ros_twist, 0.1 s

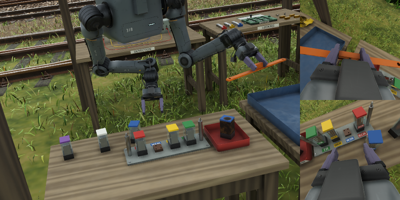R 277 -101 135, 67 -44 -60, -55 -83 0, 82. L 573 342 322, 84 0 -55, 0 -100 0, 63. Base. Camera 1666 -862 902, -80 44 -41, 52 85 -12

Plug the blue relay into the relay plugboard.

right_twist: {linear: {x: -0.109, y: -0.191, z: -0.051}, angular: {x: -0.03, y: -0.08, z: -0.36}}
right_gripper: {position: 0.082}
left_twist: {linear: {x: 0.000, y: 0.000, z: 0.000}, angular: {x: 0.00, y: 0.00, z: 0.00}}
left_gripper: {position: 0.054}
cmd_vel: {linear: {x: 0.000, y: 0.000}, angular: {z: 0.00}}
